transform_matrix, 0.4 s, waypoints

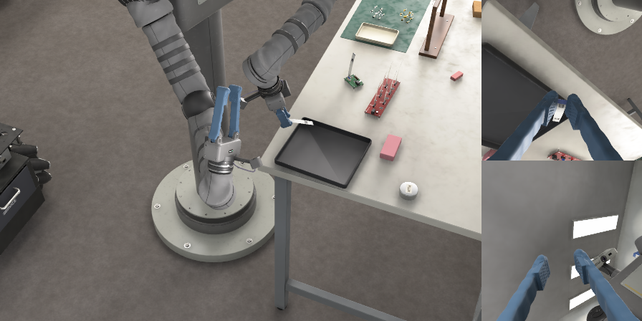R 476 -357 1154, -23 48 85, -8 86 -51, 36. L 445 -105 864, 6 32 -94, -78 60 16, 12. Camera 1344 -1219 2217, -48 49 -73, 74 67 -4
right matrix: 0.970 -0.080 -0.231 0.476 0.185 0.857 0.481 -0.357 0.160 -0.509 0.846 1.154; gripper: 0.036
left matrix: -0.621 -0.781 0.062 0.445 -0.728 0.604 0.325 -0.105 -0.291 0.156 -0.944 0.864; gripper: 0.012

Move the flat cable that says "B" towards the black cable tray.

right matrix: 0.970 -0.076 -0.229 0.476 0.181 0.860 0.478 -0.356 0.161 -0.505 0.848 1.154
left matrix: -0.622 -0.780 0.063 0.443 -0.728 0.606 0.322 -0.107 -0.289 0.155 -0.945 0.860; gripper: 0.009
